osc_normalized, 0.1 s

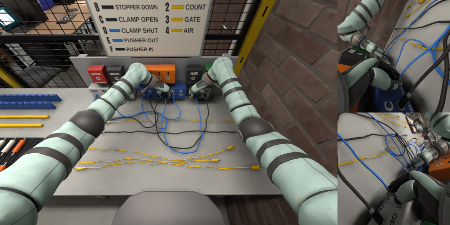R 625 -152 68, 23 -13 -96, -8 98 -16, 8, tips 15 31 104, 20 50 106, 5 51 106. L 626 17 67, 24 -10 -96, 6 99 -9, 9, tips 16 -29 105, 21 -50 106, 5 -51 107. Base. Head 0 45. Camera 131 0 552, 62 0 -78, 0 -100 0

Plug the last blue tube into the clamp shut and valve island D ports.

[-0.013, -0.003, 0.030, 0.001, 0.005, -0.004, 0.42, -0.003, -0.011, 0.002, 0.000, 0.007, -0.002, 0.000, 0.008, 0.000, -0.013, 0.000, 0.031, 0.000, 0.004, 0.000, 0.72, 0.002, 0.009, 0.002, -0.002, -0.007, 0.001, -0.005, -0.014, 0.003, 0.000, 0.000, 0.000, 0.000, 0.000]
